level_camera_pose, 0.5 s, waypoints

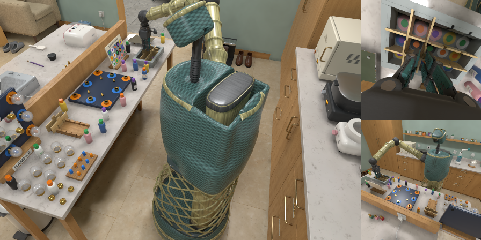R -233 939 1728, 0 100 0, -28 0 -96, 16. Base. Camera 1015, 2 70 71, 100 -2 0
R442735682500600500472500404016 B500500500

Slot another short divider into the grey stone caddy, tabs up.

R438718675499600500477500403016
